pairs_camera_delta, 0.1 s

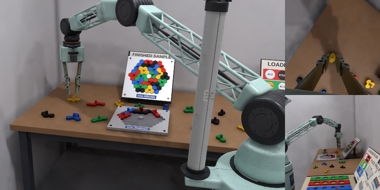R -379 -30 1646, -5 94 33, 93 -7 36, 26. Base. Camera 609, 5 -94 -34

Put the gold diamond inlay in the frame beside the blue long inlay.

position x=+0 y=+14 z=+2 rotation rx=+0.1 ry=+0.0 rz=+0.1 | base forward=+0 left=+0 turn_left=+0.0
